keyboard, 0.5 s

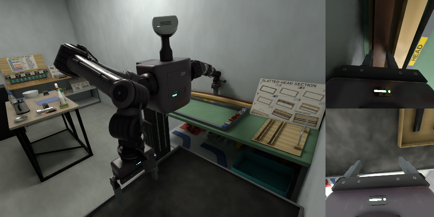R -105 398 342, 0 100 0, -73 0 -69, 110. L 501 584 1586, 0 100 0, -71 0 -70, 38. Base. Camera 1441, -4 40 91, 100 9 0

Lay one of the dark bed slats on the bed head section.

L> a17 r32 s17 e1 x36
